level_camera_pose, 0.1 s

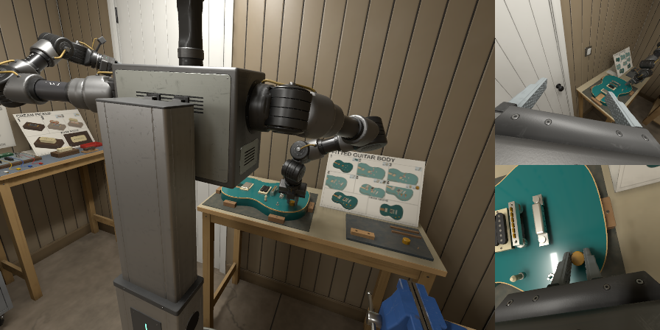R 230 494 952, 17 87 45, 94 0 -34, 24. L -519 -12 1137, 84 29 46, 40 25 -88, 110. Base. Camera 1422, 2 33 94, 100 -6 0
R558623488517587545594500466024 L370497534584529546540525412110 B500500500

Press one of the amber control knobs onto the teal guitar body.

R558623488516588545594500466035
